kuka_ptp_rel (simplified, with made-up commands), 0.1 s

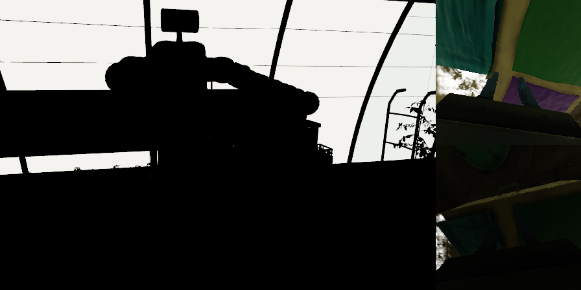R joints 87 8 -109 111 81 -77 105, 536 177 906, 0 -6 -100, 0 100 -6, 42. L joints 67 43 -79 102 74 -85 57, 769 177 904, 0 -6 -100, 0 100 -6, 42. Torso joints 755. Base. Camera 1862 -182 1282, -95 22 -23, 22 98 1

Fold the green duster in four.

R: PTP_REL {A1 0.01, A2 0.10, A3 0.00, A4 0.10, A5 -0.03, A6 0.04, A7 0.01}
L: PTP_REL {A1 0.03, A2 -0.07, A3 -0.02, A4 0.01, A5 -0.03, A6 -0.06, A7 0.08}
SET_base({forward 0.1, left 22.1, turn_left 0.00})
